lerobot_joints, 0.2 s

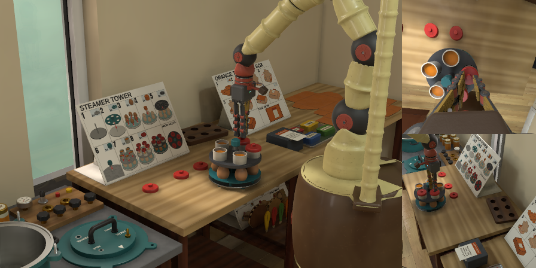R joints 24 -9 34 112 0 44 -4, 409 -168 166, 0 0 -100, -34 -94 0, 22. Torso joints 226. Base. Camera 75 1824 928, 22 -91 -36, -97 -24 0
{"j1.pos": 24.1, "j2.pos": -9.2, "j3.pos": 33.7, "j4.pos": 111.7, "j5.pos": 0.2, "j6.pos": 43.7, "j7.pos": -4.2, "grip.pos": 17, "t1.pos": 225.9, "forward.pos": 0.0, "left.pos": 0.0, "turn_left.pos": 0.0}

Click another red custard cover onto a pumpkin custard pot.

{"j1.pos": 22.4, "j2.pos": -8.8, "j3.pos": 31.8, "j4.pos": 109.6, "j5.pos": 0.1, "j6.pos": 47.2, "j7.pos": -2.4, "grip.pos": 19, "t1.pos": 225.9, "forward.pos": 0.0, "left.pos": -0.1, "turn_left.pos": 0.0}
